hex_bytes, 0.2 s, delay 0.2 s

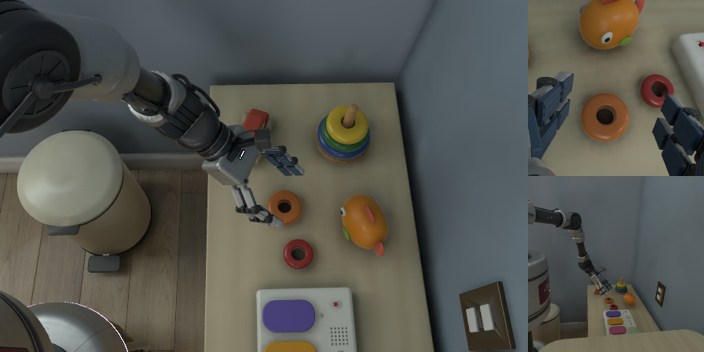R 35 792 279, 65 71 -28, -39 -1 -92, 93. Camera 879, 1 93 37, 100 -1 0

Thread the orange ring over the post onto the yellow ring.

7FF80180480080080039A
